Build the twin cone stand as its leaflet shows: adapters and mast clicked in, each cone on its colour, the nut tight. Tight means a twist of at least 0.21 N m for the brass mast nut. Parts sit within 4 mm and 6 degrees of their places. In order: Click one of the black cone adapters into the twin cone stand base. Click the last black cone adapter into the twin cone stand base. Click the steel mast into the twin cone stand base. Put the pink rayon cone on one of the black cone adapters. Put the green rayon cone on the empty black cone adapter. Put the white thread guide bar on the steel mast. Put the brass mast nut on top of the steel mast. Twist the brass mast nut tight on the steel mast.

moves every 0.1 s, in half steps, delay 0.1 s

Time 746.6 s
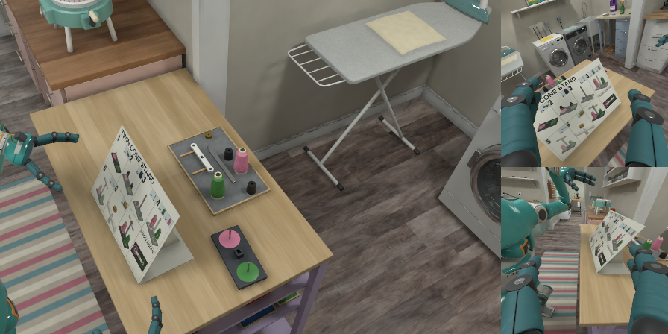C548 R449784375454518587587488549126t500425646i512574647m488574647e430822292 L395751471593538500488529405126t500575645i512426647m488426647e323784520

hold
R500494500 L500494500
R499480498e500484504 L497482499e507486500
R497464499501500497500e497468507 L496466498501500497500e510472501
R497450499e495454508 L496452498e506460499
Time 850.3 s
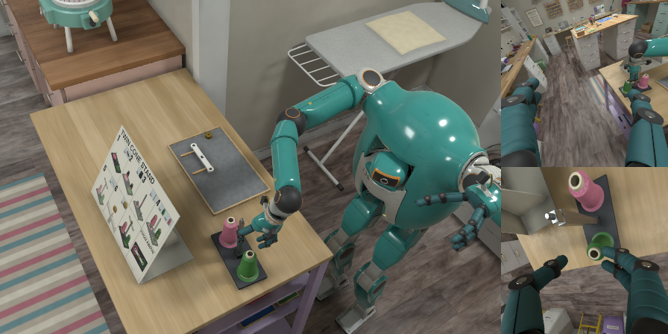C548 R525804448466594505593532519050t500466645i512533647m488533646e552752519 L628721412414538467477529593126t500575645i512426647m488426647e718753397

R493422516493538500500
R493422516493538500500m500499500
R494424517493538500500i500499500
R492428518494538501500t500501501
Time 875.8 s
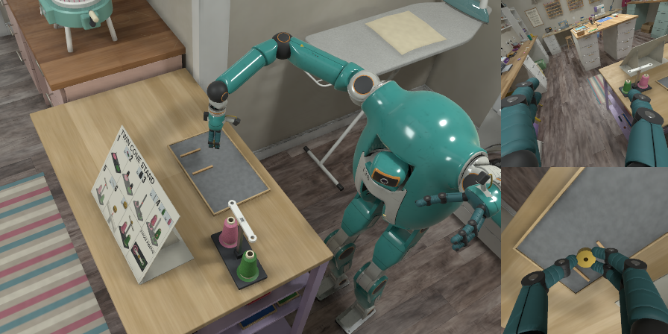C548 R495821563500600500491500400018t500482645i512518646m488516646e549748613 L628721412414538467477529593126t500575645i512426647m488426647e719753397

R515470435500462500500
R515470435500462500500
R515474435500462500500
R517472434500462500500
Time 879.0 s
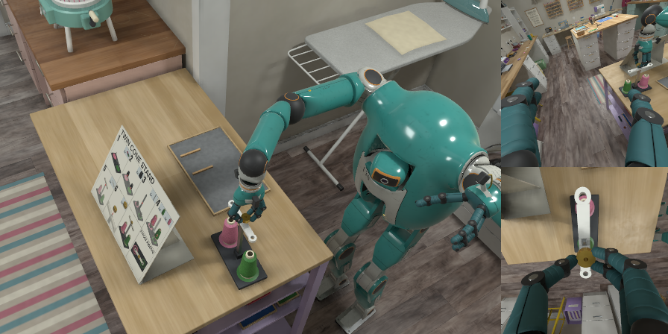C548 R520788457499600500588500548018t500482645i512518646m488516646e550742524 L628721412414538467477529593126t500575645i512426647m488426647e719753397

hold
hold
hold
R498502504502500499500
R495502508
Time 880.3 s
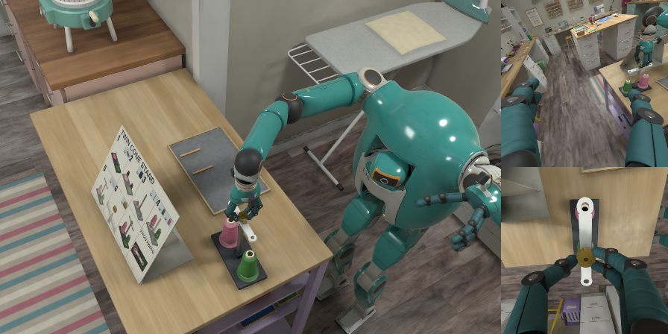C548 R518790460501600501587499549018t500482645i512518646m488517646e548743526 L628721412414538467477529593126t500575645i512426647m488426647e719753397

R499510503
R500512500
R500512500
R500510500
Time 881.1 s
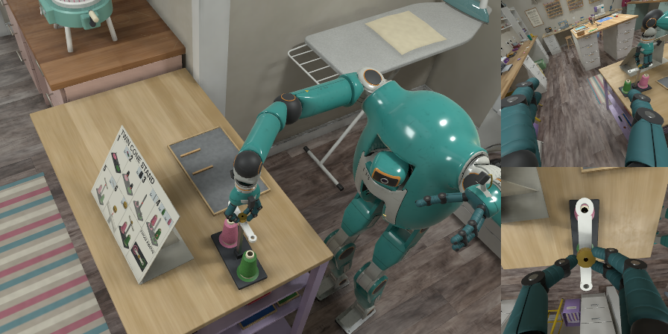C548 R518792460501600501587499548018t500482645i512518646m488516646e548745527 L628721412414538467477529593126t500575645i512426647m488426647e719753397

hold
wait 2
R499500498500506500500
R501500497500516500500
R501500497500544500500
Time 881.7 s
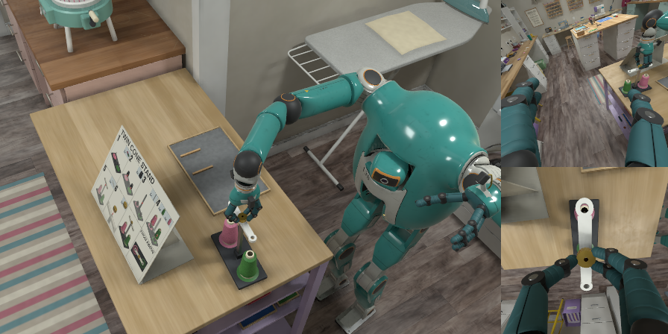C548 R518792460501600501588498547018t500482645i512518646m488516646e548745527 L628721412414538467477529593126t500575645i512426647m488426647e719753397

R499500498500572500500
R500500500500594500500
R500500500501608502500
R500500500501614502500
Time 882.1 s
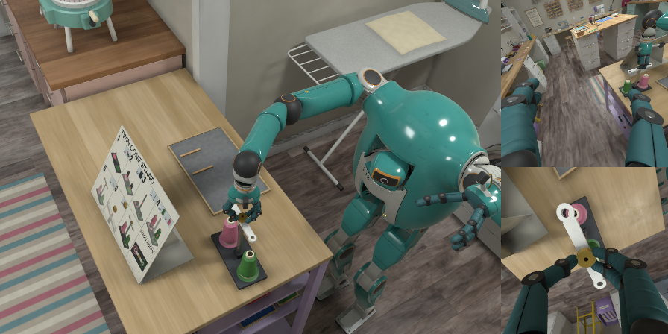C548 R517792461501600502600499501018t500482645i512518646m488516646e548745526 L628721412414538467477529593126t500575645i512426647m488426647e719753397

R502500499501612502500e499496503
R503500501500612500500
R503500501500612500500
R503500501501612502500
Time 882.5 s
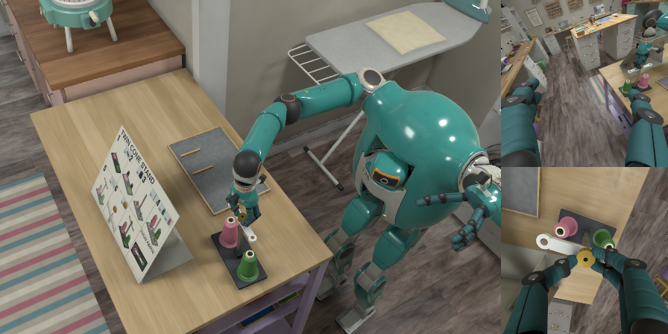C548 R517792461502600502568500427018t500482645i512518646m488516646e547745527 L628721412414538467477529593126t500575645i512426647m488426647e718753397

R503500498501612502500
R503500498501614502500e502498503
R504500500500614500500
R503500498500612500500
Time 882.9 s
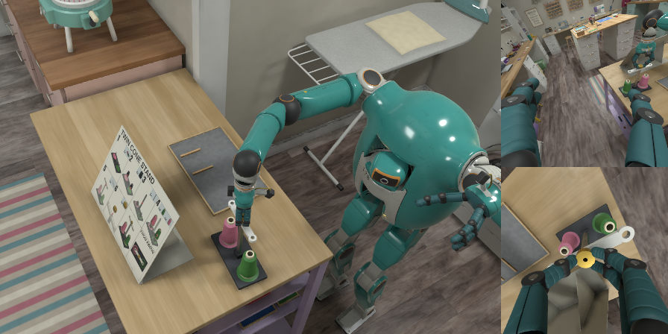C548 R518792461502600502491502400018t500481645i512517646m488516646e547746527 L628721412414538467477529593126t500575645i512426647m488426647e718753397

R503500498501612502500
R505500497501612502500
R505500497501612502500e499498503
R505500497501612502500
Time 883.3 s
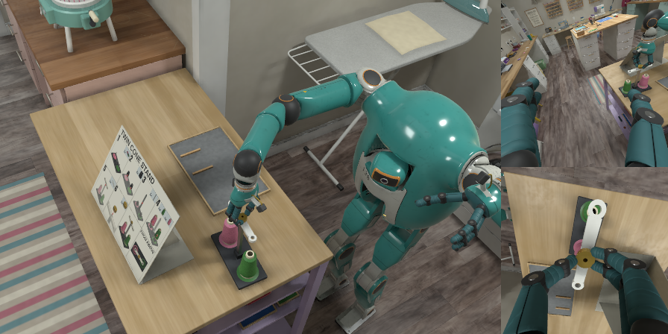C548 R518792461502600502420503440018t500482645i512517646m488516646e547746527 L628721412414538467477529593126t500575645i512426647m488426647e719753397

R502500496501612502500
R502500496500612500500t500510496i500493498m500493498
R502500496500612500500
R502500496501612502500e502498499
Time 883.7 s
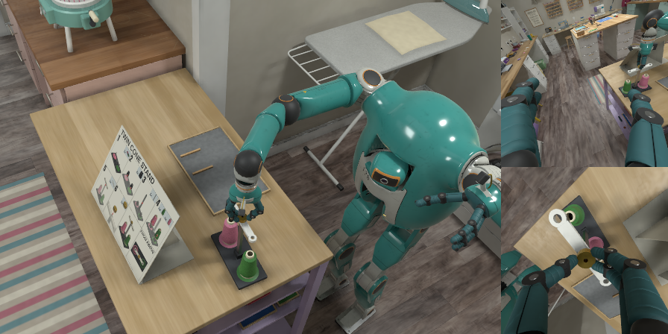C548 R518792461502600501402502518017t500482645i512517646m488517647e547747527 L628721412414538467477529593126t500575645i512426647m488426647e718753397

R502500496501612502500
R501500495501614502500
R501500495501612502500
R501500497501602502500
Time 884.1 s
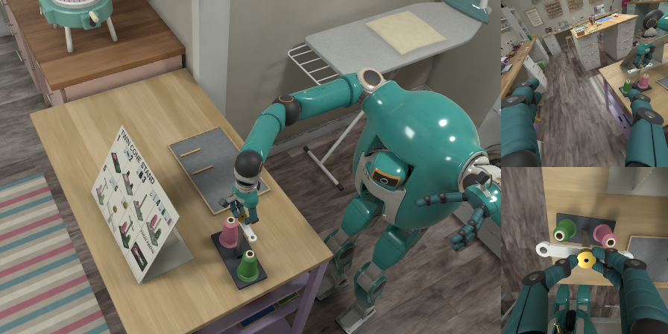C548 R518793461502600501448500585017t500483645i512518646m488517647e547747527 L628721412414538467477529593126t500575645i512426647m488426647e719753397

R501500497500588500500e502498499
R501500497500552500500
R503500498500518500500
R503500498
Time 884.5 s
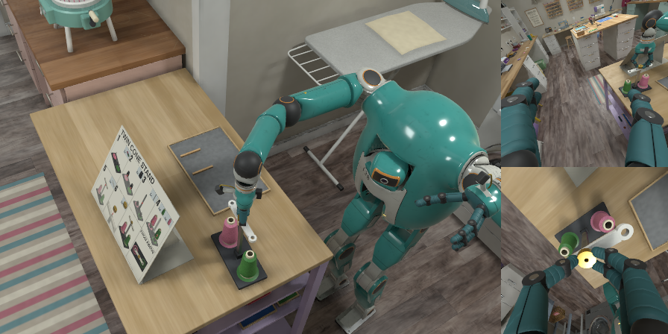C548 R518793460502600502506498600017t500483645i512518646m488518647e548747526 L628721412414538467477529593126t500575645i512426647m488426647e719753397

hold
Rt500506498i500493498m500494498
R503500498500496500500t500502499i500498499m500498499
R504500500500486500500t500499500i500501500m500501500
R505500501499452498500t500498500i500502500m500502500
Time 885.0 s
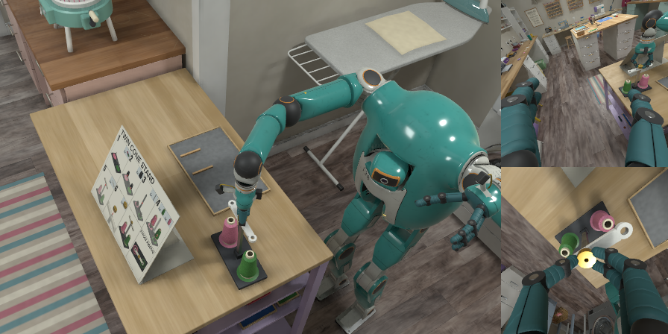C548 R518793460501600502507498600018t500483645i512518646m488518647e548747526 L628721412414538467477529593126t500575645i512426647m488426647e719753397

R504500502499416498500t500497500i500503500m500503500
R502500503499396498500t500496500i500503500m500505500
R499500503499390498500t500495500i500504500m500505500
R498500504499388498500e499494505
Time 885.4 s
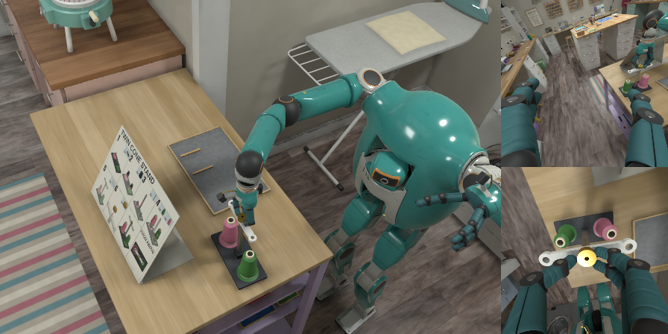C548 R519793461502600501455500590025t500479645i512523647m488521647e547747527 L628721412414538467477529593126t500575645i512426647m488426647e719753397

R498500504499388498500t500497501
R498498504499388498500i500500499
R499502503499388498500i500499500
R498500501499386498500
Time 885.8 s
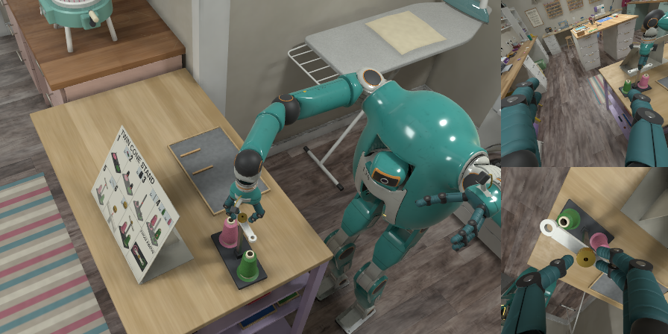C548 R519792461502600501404502528033t500475646i512525647m488524647e547747528 L628721412414538467477529593126t500575645i512426647m488426647e719753397

R497500502499386498500e500494500
R497500499499388498500
R497500499499388498500
R497500499499388498500
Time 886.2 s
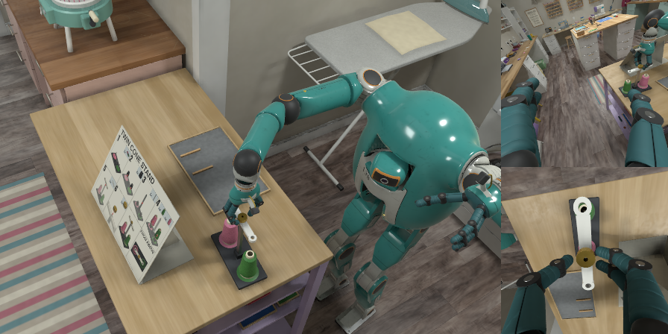C548 R518793462502600502415503447033t500475646i512524647m488524647e547746528 L628721412414538467477529593126t500575645i512426647m488426647e719753397

R497500499497388499500
R497500499497388499500
R497500499500388500500e502492496
R498500497500388500500
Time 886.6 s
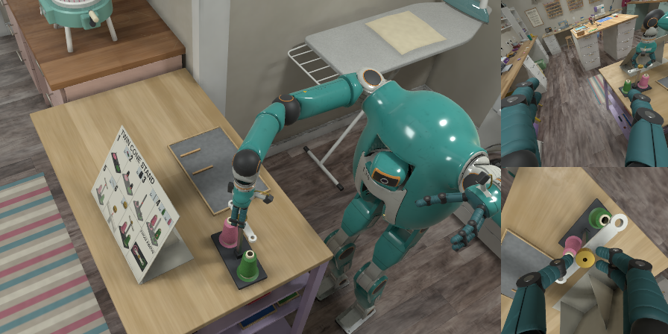C548 R517793462502600501482501402033t500475646i512524647m488524647e547746528 L628721412414538467477529593126t500575645i512426647m488426647e719753397

R500500496499388498500
R501502497499386498500
R499500498500386500500
R499500498500388500500
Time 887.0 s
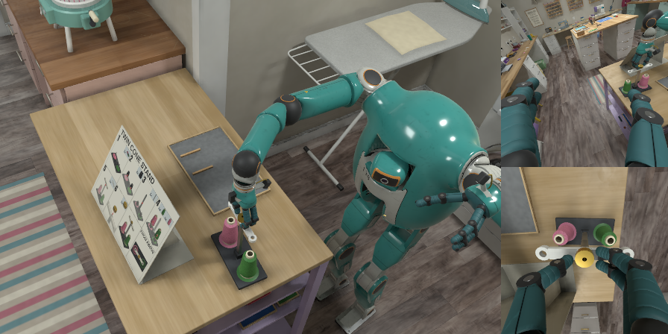C548 R517793461502600501561500421033t500475646i512524647m488524647e548746526 L628721412414538467477529593126t500575645i512426647m488426647e719753397

R502500496499388498500e501492497
R502500496499388498500
R502498499499388498500
R502500499499388498500
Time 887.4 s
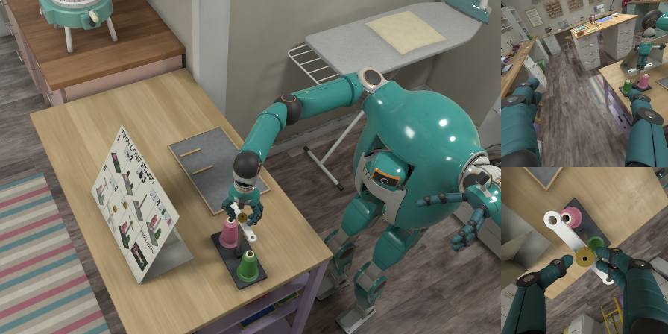C548 R518793460502600502600499492033t500475646i512524647m488524647e548745526 L628721412414538467477529593126t500575645i512426647m488426647e719753397

R502500499500388500500t500501500i500499500m500499500
R503500501500392500500t500505499i500497499m500496499
R504500500499402498500t500504500i500496500m500496500
R502500499499444498500t500505500i500495500m500495500
